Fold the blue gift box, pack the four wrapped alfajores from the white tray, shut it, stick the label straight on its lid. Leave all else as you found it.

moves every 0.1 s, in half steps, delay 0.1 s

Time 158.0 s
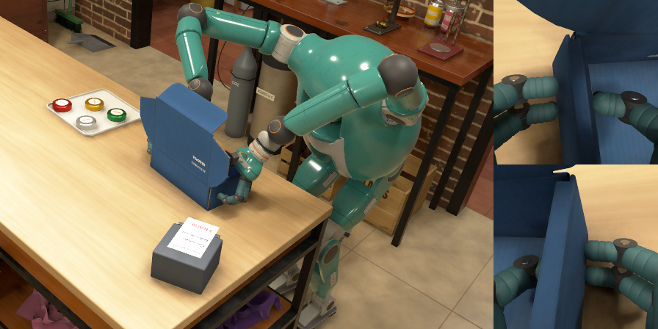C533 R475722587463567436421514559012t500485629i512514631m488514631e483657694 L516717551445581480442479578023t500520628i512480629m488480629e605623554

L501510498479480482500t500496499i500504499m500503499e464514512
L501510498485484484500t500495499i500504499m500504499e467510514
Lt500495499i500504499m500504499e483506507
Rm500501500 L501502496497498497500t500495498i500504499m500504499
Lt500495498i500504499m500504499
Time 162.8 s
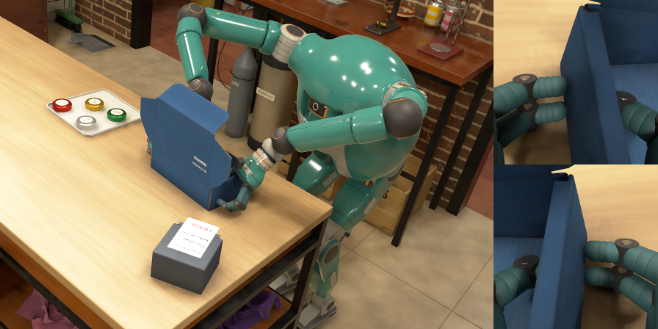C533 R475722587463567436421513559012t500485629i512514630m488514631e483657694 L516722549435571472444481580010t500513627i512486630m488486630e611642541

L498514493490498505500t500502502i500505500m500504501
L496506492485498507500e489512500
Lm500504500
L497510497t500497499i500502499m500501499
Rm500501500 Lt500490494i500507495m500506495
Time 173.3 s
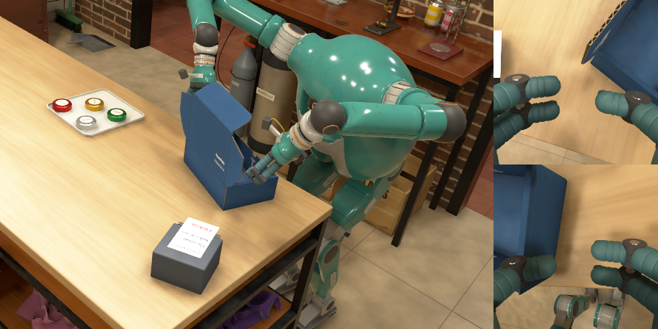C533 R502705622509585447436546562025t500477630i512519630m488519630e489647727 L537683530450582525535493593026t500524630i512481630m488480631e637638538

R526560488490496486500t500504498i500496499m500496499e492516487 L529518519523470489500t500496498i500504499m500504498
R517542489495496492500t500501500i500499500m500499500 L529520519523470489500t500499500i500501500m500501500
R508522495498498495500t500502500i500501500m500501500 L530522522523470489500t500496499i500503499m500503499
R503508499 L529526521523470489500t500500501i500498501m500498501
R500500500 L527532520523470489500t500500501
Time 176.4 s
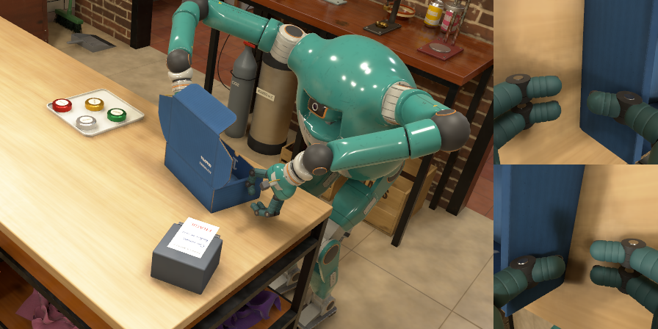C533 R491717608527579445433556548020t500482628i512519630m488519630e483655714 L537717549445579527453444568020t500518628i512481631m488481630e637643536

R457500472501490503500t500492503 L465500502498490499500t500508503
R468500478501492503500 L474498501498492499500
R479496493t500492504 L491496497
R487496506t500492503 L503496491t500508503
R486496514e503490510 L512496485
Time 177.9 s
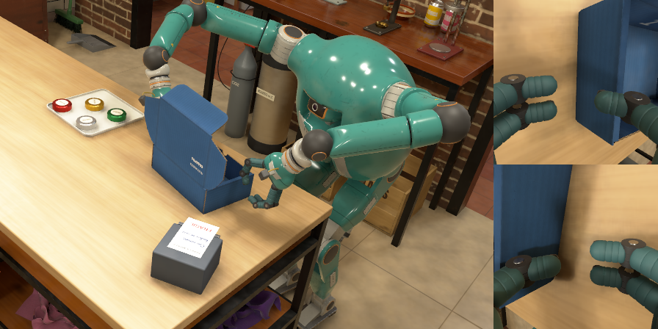C533 R480716608529580447430556545022t500479630i512519630m488519630e483657711 L534705544444580521448446566029t500524630i512478631m488477631e637639538

L464480517465498502500e466462517
L462496518465498502500e460470515
L462506518467498503500e454478515
L462510516466498505500e452484515
L464516512466498505500e449496511
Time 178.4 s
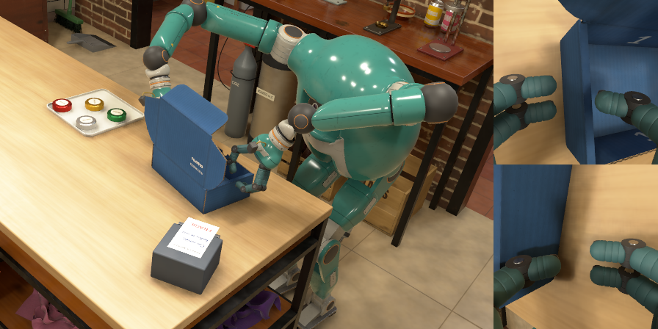C533 R480716608529580447430556545022t500479630i512519630m488519630e483657711 L525703548442581495448468579030t500524630i512477631m488477631e628630542

L465526509466496507500e447512504
L469544497469494510500e451534495
L471556485474494512500
L478554484481494512500
L483542488486494510500
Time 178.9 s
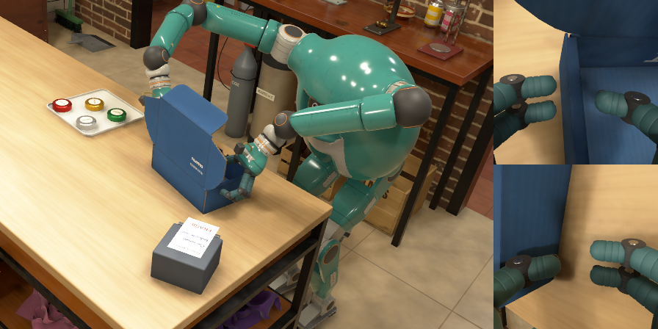C533 R480716608529580447430555545022t500479630i512519630m488519630e483657711 L515714547437571470446487583030t500524630i512477631m488477631e614638542

L492522493492496505500
L497508497
hold
hold
L500500500499502502500t500494500i500504500m500504500
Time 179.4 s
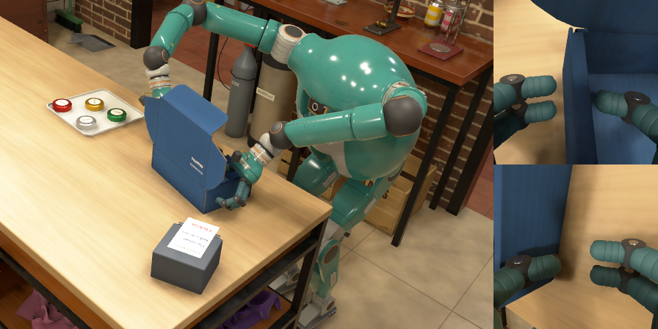C533 R480716608529580447430555545022t500479630i512519630m488519630e483657711 L514717546436569466444489582030t500524630i512477631m488477631e611641542

L500502500t500493500i500505500m500505500
L500504500499502502500i500505500m500505500
L499506502499504504500i500505500m500505500
L503512499500506506500t500501500i500501500m500501500
L504516495502506507500t500498498i500504499m500503499
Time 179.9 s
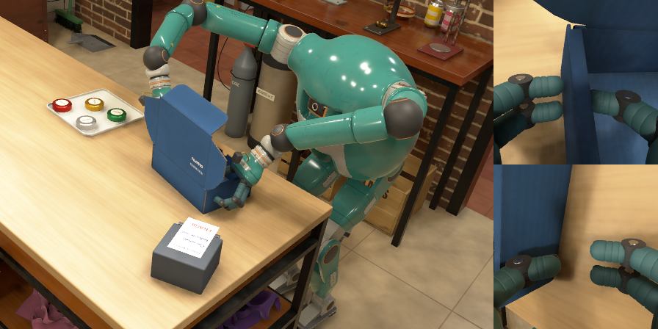C533 R480716608529580447430556545022t500479630i512519630m488519630e483657711 L514718546433567467447488584017t500517630i512483631m488483631e612642541

L502520494502504505500t500499500i500502500m500502500
L500524494503504503500t500497498i500504498m500504498
L498524493t500500501i500500501m500501500
L498528493i500499501m500500501e492512499
Li500499501e491508501
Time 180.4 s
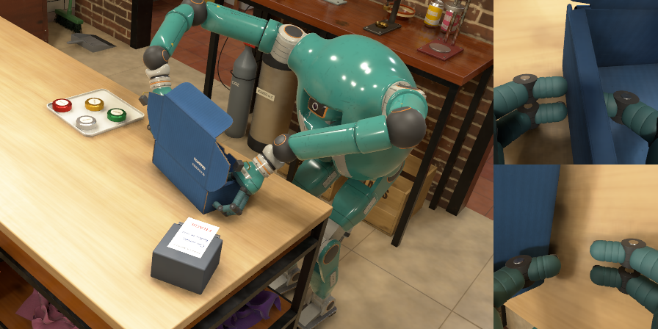C533 R480716608529580447430555545022t500479630i512519630m488519630e483657711 L514722545430565471450485585013t500516629i512485631m488486630e614646539

hold
L500520494
hold
R501494496
R507460488
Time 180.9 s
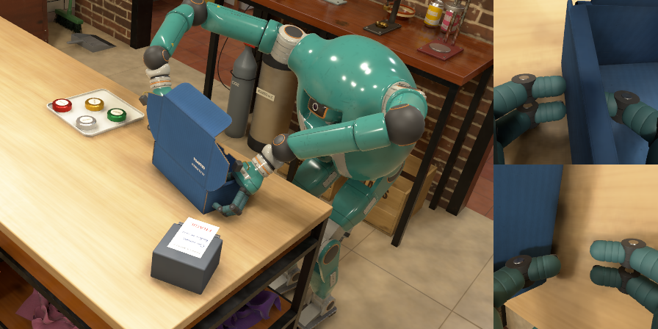C533 R480716608529580447430556545022t500479630i512519630m488519630e483657711 L514722545431566471450484585014t500516630i512485631m488485631e613645539

R514428478 L498520493
R528448463 L498520493
R534492453 L498520495
R526526465 L496522494
R510536484
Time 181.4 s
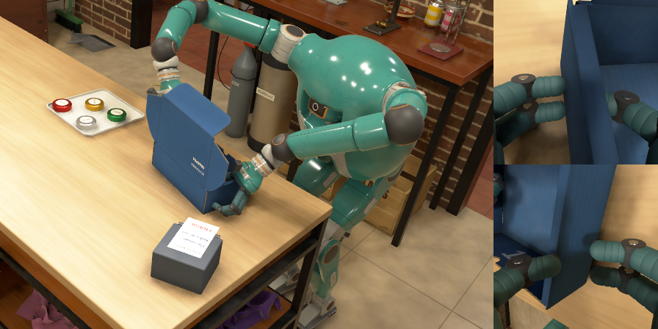C533 R486706600529580447430555545022t500479630i512519630m488519630e483653706 L514722545431566471450484585014t500516630i512484631m488485631e613645539

R501528496 Li500501499
R499516497
Lm500501499
hold
Rt500499503 L498520495t500504500i500497500m500497500
L499510497t500513500i500487500m500487500
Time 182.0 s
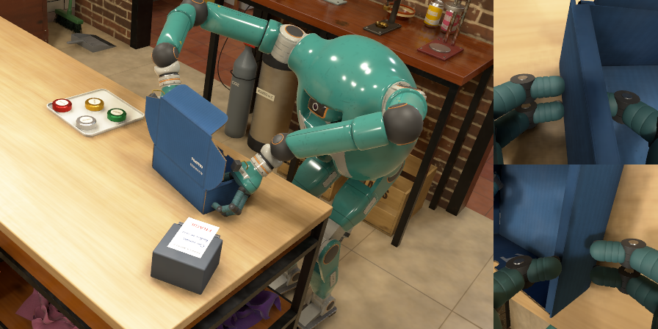C533 R487709600529579446430556544022t500480627i512519630m488519630e483655705 L514722546431567471449485585017t500517630i512483631m488483631e612645540

Rt500499504 L500496500497500503500t500518503i500476505m500476505
L504478501497498497500t500518510i500477515m500468515
Rt500499505 L506458502499496491500t500526515i500478514m500462514
L509450505503494486500t500528511i500475509m500462506
Rt500498505 L512450509505494485500t500523505m500484502e503444522
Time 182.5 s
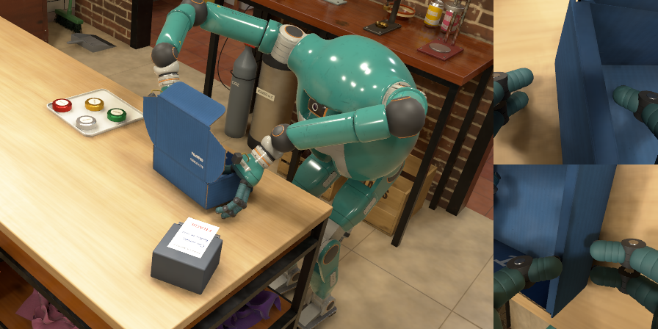C533 R486709600529579446430556544021t500481628i512519630m488519630e483655705 L515715546436571470446488584090t500551645i512449646m488438645e613639542

Rt500497505 L515456512507496486500i500488501m500498501e505450521
Rt500498504 L515464516510500484500i500495500m500505502
Rt500500499 L517468519512500485500m500504501e515478505
Rt500501498 L518468521513500488500e518494496
Rt500501497 L517474519513502488500
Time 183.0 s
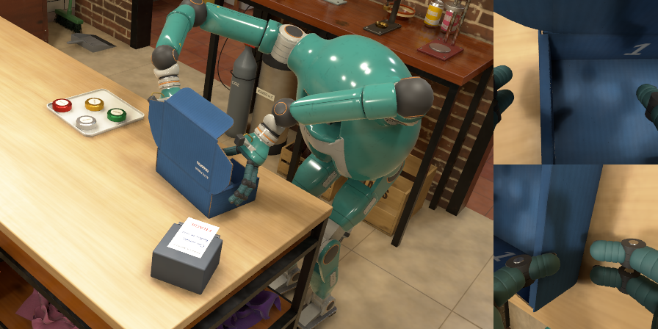C533 R487711599529580447430556545023t500479631i512519630m488519630e483655704 L520705551446581476444487582110t500564645i512437647m488436647e616630545

Rt500501498 L515478518514502486500
L512478519514500486500
L510482520513500488500
L508486520513500488500
L506488519513500488500
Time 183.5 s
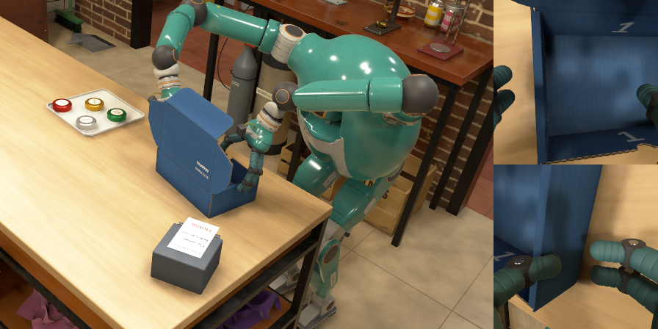C533 R487711599529580447430556545022t500480630i512519630m488519630e482655705 L523701556455588486443484581110t500564645i512437647m488437647e618629545

L504490518513502488500
L503492520514502486500
L501492520514500486500
L501492520513500488500
L502494518513500488500
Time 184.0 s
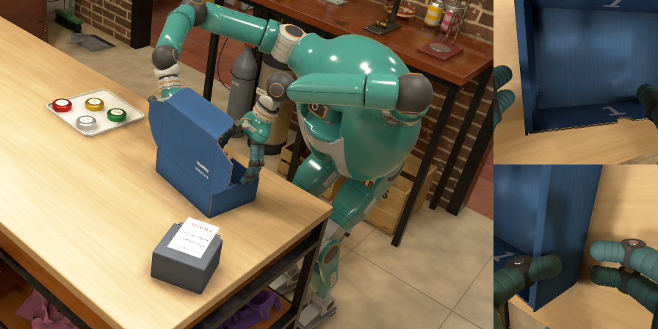C533 R487711599529580447430556545022t500480630i512519630m488519630e483655705 L525698563468595499442481579110t500564645i512437647m488437647e614629546

L502494518513500488500
L501494520513500488500
L501492520513500488500
L501494520513500488500e480498510
L500496519513500488500
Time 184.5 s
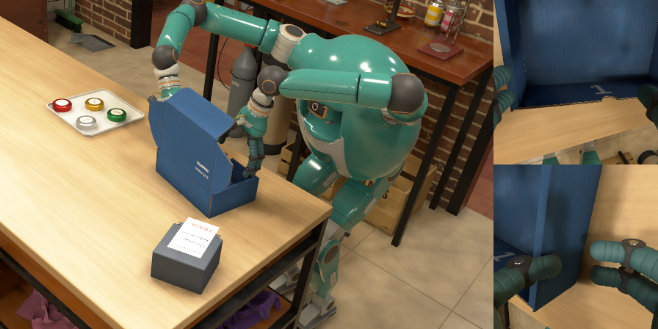C533 R487711599529580447430556545022t500480630i512519630m488519630e483655705 L525696568479597511439478576110t500564645i512437647m488437647e609629548

L488500521510500489500
L481508523508502490500
L484506515
L494502504503500499500
hold
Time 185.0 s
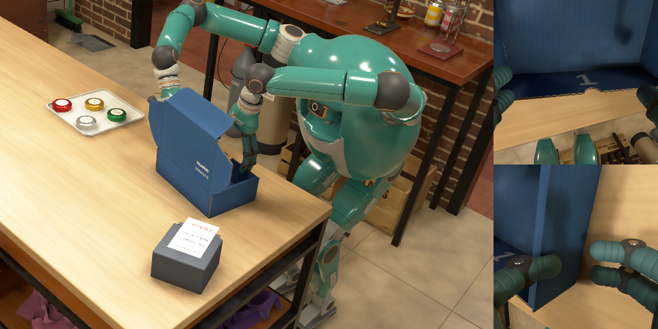C533 R487711600529580447430556545022t500480630i512519630m488519630e482655705 L522697573485597517438477576110t500564645i512437647m488437647e603631550

hold
hold
hold
L508508484498498499500
L517514472498496499500
L513516477500496500500
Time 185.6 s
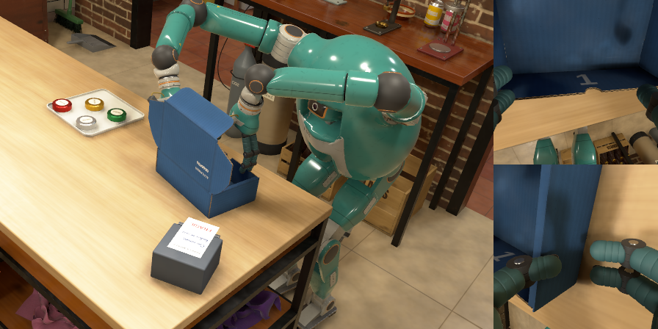C533 R487711600529580447430556545022t500480630i512519630m488519630e483655705 L524698570485598517437478575110t500564645i512437647m488437647e605632548

L505516491
L500516500
L499520502
L499528502
L499532502503500499500
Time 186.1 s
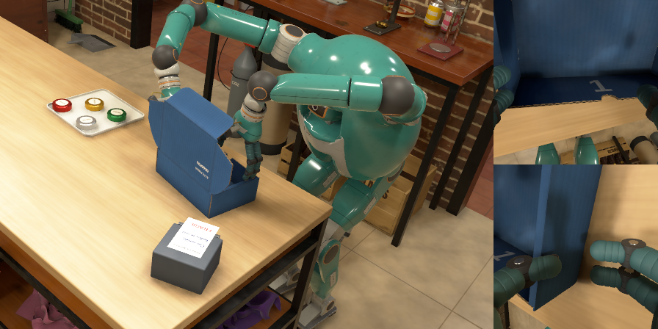C533 R487711600529580447430556545022t500480630i512519630m488519630e483655705 L525700568485598516437478574111t500564645i512436646m488436646e605632548

L500534500m500502501
Lm500503501
Li500502501
Lm500504502
hold
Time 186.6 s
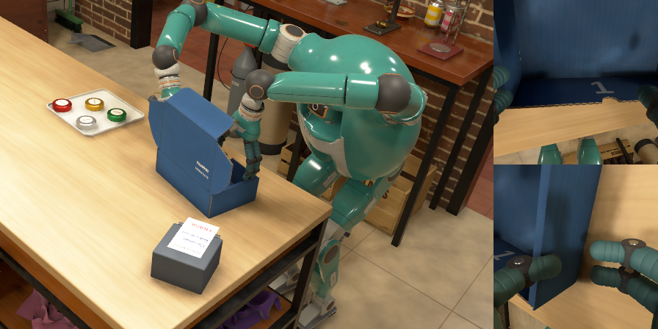C533 R487711600529580447430556545022t500480630i512519630m488519630e483655705 L525700569487598513436482575111t500564645i512436646m488435645e604632549

L500532500i500502501m500504502
L500536500i500502502
L500540500i500503502m500505502
L500542500m500505503
Lm500506503
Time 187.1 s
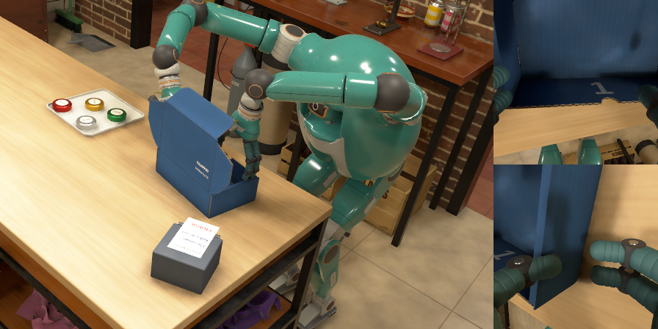C533 R487711600529580447430556545022t500480630i512519630m488519630e483655705 L524701569488599512436483575112t500564645i512435646m488435646e603632550

L501542498i500504502m500507503
Li500505502
Lm500508503
Lm500508503
Li500505502m500509503
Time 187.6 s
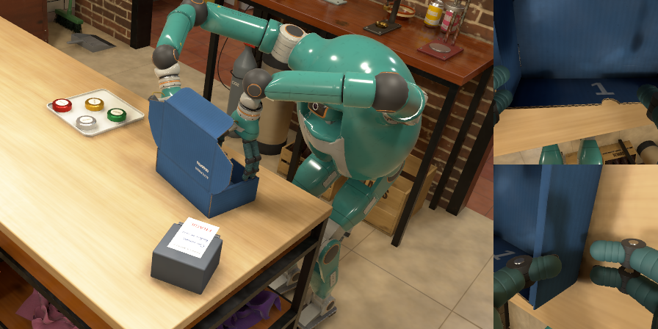C533 R487711600529580447430556545022t500480630i512519630m488519630e483655705 L524701569489599511436484575111t500564645i512436646m488435646e602632550

Li500505502
Lm500509503
Li500505502m500509503
L501538498
L501530498i500506502m500510503
L500520500
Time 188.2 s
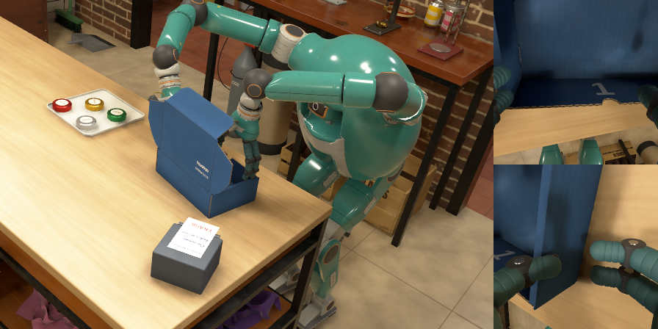C533 R487711600529580447430556545022t500480630i512519630m488519630e483655705 L524701569489599511436484575111t500564645i512437647m488436646e602632550

L498510499
L497502501
L497494501i500504501e515500493
L499490502m500502500
L499490502i500498499m500495498
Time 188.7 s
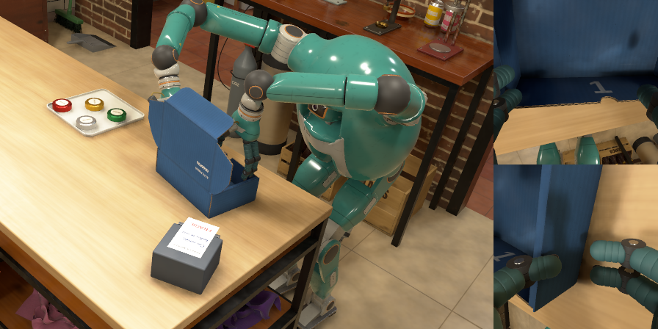C533 R487711599529580447430556545022t500480630i512519630m488519630e482655705 L524700569487598515436480574105t500564645i512440648m488444649e604632549

Li500496499m500493498
hold
Li500498499
Rt500495500i500505500m500505500 L504498499t500493500i500503499m500504499
R503494503504504499500t500486502i500514501m500514501 L522484497499502502500t500486500i500511499m500511499
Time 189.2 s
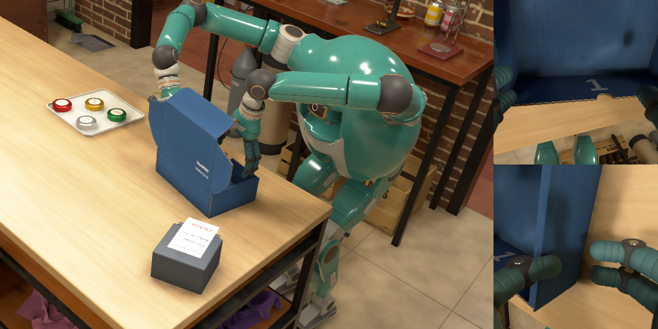C533 R487711599529580447430556545022t500480630i512519630m488519630e483655705 L524699569486598517437478574108t500563645i512438647m488438647e605632549

R504488506507506498500t500484507i500521512m500521512 L541472492499506504500i500511500m500511500
R504482506508506501500t500477515i500524516m500524516e505474498 L547472477496512505500i500512500m500512500
R504484506508506501500t500473513i500522512m500523512e505476498 L545480463494516506500t500497500i500513496m500513495
R504484506509506499500t500476508i500518505m500519505 L545484457493518508500t500497500i500512493m500512492
R504486508509508499500t500484502i500516501m500516501 L543484456493518508500t500495499i500514485m500514485
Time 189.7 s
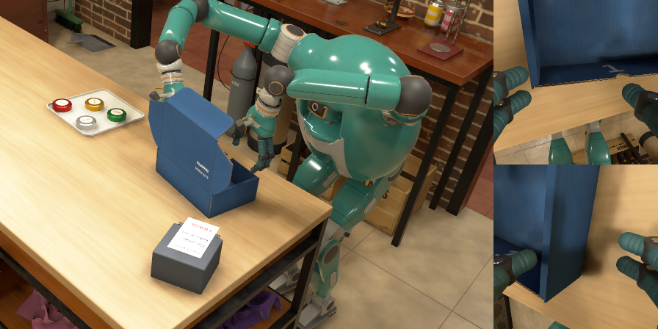C533 R488707601527583451433553552085t500448645i512550646m488550646e483650704 L535693563482597515445478580076t500550645i512457644m488458644e619630544

R505482504509508499500m500510500 L541482457493518508500t500492496i500512488m500512489
R507484505509506499500t500497499 L538484459494518506500t500491492i500511492m500511493e548502490
R508486503509506499500 L532484458495518507500t500490489i500509498m500509498e545502493
R508486503508506501500 L526482463495520509500t500488488i500506499m500506499
R510486502510504502500 L521482465493520508500t500490492
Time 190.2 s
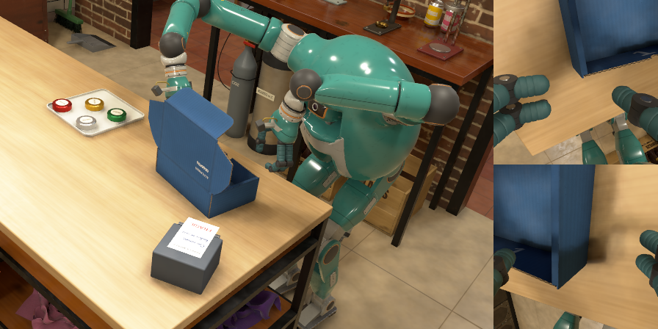C533 R489703602525586455436549559109t500437646i512563647m488563646e484647703 L544688553478597513459479589048t500538638i512473631m488474631e631631541

R511486500510504502500 L517480466493518508500t500493496
R512488496510504502500 L514480467493518508500t500495499i500501500
R515490493510502502500 L511480470493518508500t500499501
R518490492510502502500 L508480471492518510500t500497500
R520492490509502503500 L506480470492520510500
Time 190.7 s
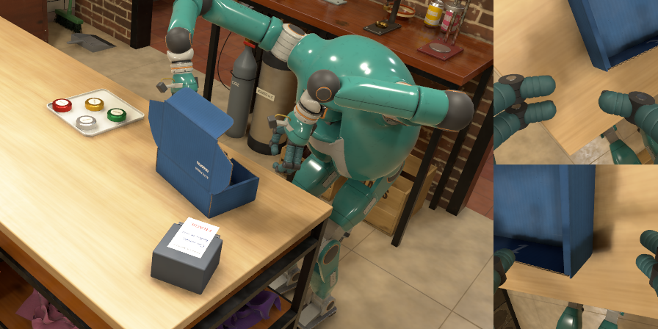C533 R492700602522590462438543566109t500436645i512563646m488563646e485644699 L548683544472595511478483596033t500527630i512477631m488477631e638633540

R520494490509500503500 L506480470493520508500
R521494489511500504500 L508482471493518508500
R520494486511500504500 L506482470493518508500
R522492487509500503500 L506480470493518508500
R521492489509500503500 L506480470495518509500
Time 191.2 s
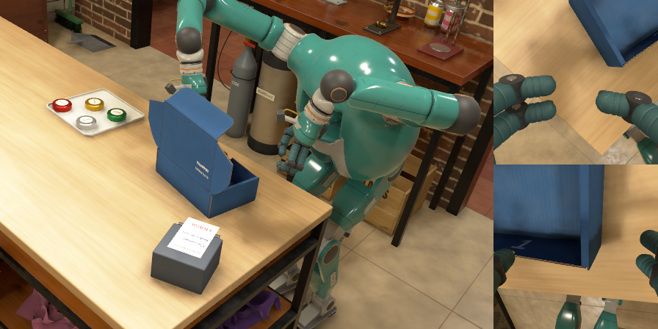C533 R498698599518594472437533570109t500436645i512563646m488563646e488640690 L551677535465593510498489599031t500525630i512477631m488477631e643635539

R521494489509502503500 L508480471495520509500
R522494487509500503500 L508480471493520508500
R521494484509500503500 L505484474493516508500
R519496482510500502500 L501490485496510505500
R519498477508500501500
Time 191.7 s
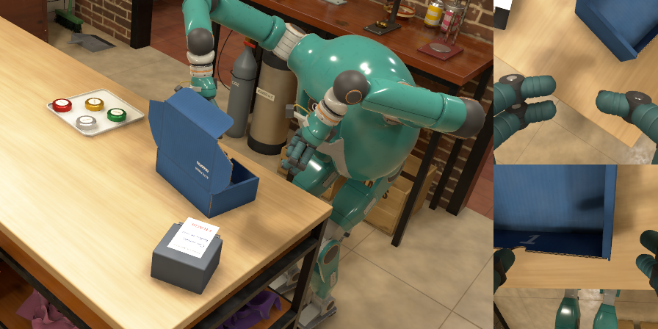C533 R503696596516597479437526573109t500436645i512563646m488563646e490637684 L552673528460591511514495599031t500525630i512477631m488477631e645636539

R516502474504500501500 L500500500
R512504472e513494471 Le503492503
R510504472
R510502474
R506504483
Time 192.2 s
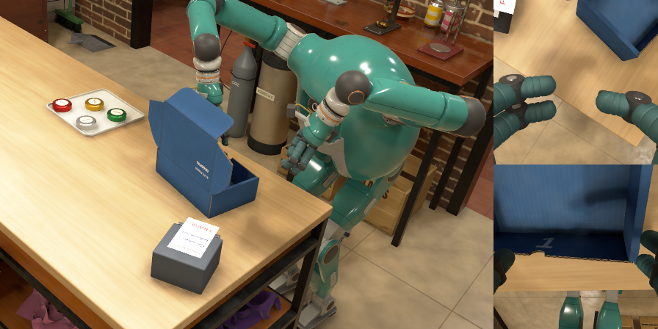C533 R508697588515597483437523574109t500436645i512563646m488563646e494636673 L552672528460591511516495599031t500525630i512477631m488477631e645635539

hold
hold
hold
hold
R501504504
R502508507
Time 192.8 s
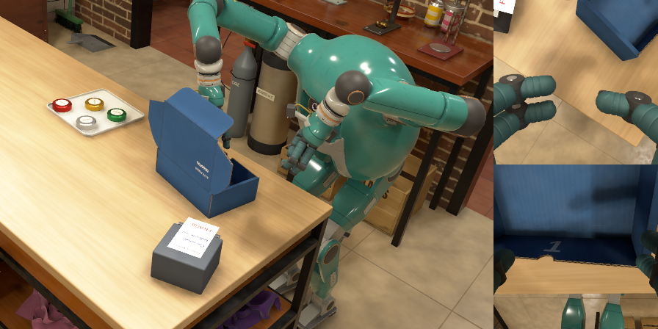C533 R508697587515597483437523574109t500436645i512563646m488563646e494637673 L552672528460591511516495599031t500525630i512477631m488477631e645635539

R502512505
R499514502
R500516500
R501520498
R501526498
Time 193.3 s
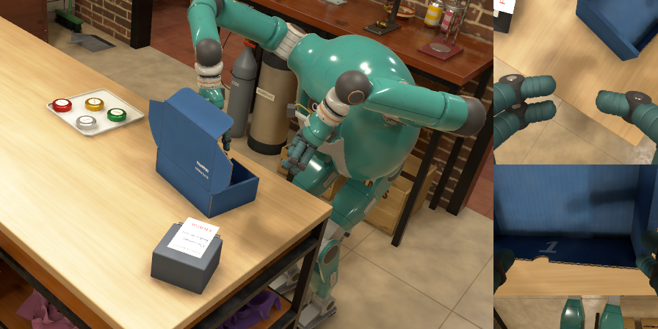C533 R509699588514597483437522574110t500436645i512563646m488563646e493637673 L552672528460591511516495599031t500525630i512477631m488477631e645635539

R501534498501500498500i500499501
hold
Rm500499501
hold
R497530501i500497502m500498502
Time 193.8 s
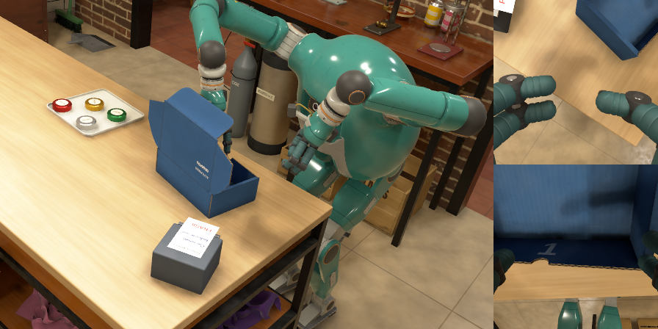C533 R509700588511598485436519575111t500436645i512565646m488564646e494637671 L553672528460591511516495599031t500525630i512477631m488477631e645635539

hold
R497532501
R500536500i500497502m500497502
R500540500i500496502
R502542501
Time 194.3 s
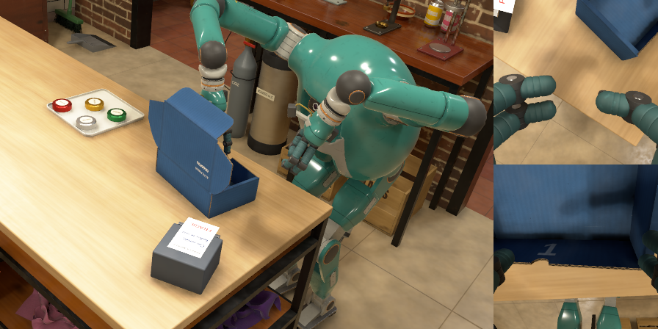C533 R509700587510598486436518575112t500436645i512565646m488565646e494637671 L553672528460591511516495599031t500525630i512477631m488477631e645635539

R500542500i500495502m500496502
Ri500494502m500495502
hold
Ri500493502m500494502
hold
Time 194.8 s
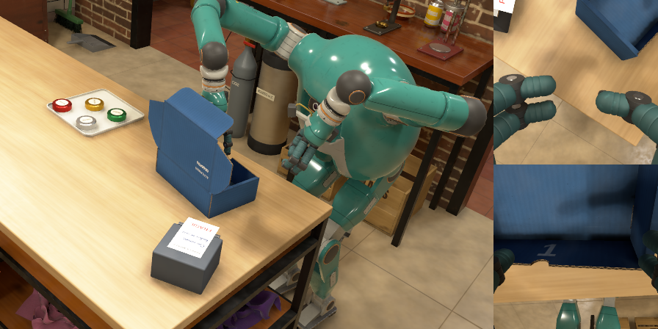C533 R509700587509599487436516575112t500436645i512565646m488564646e495637670 L553672528460591511516495599031t500525630i512477631m488477631e645635539

R500542500i500493502
R502544501m500494502
R503546499
Ri500492502
Ri500492503m500493503
R500546500i500491503
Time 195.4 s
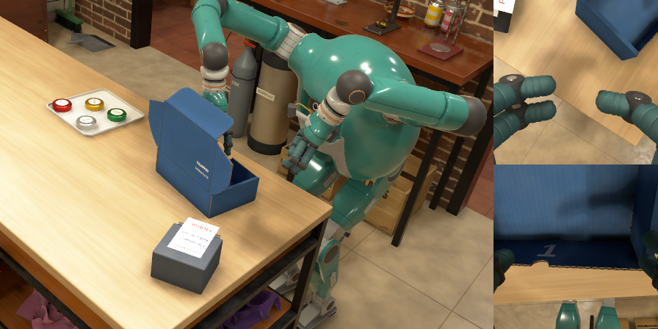C533 R510700587509599487436515575112t500436645i512565646m488565646e495637669 L553672528460591511516495599031t500525630i512477631m488477631e645635539

hold
Ri500490503m500492503
hold
R503546499i500490503m500491503
hold
R503546497i500489503
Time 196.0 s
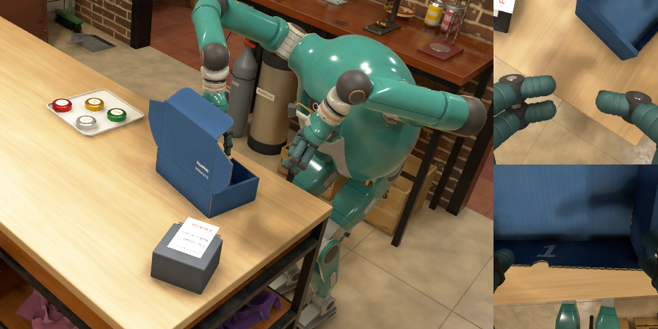C533 R510700587508599488436515575112t500436645i512565646m488565646e495637669 L553672528460591511516495599031t500525630i512477631m488477631e645635539

Rm500490503
R503546497i500488503
Ri500487503m500489503
hold
Ri500486503m500488503
hold
R503536499i500486503
R500524500i500485503m500487503
R499510502
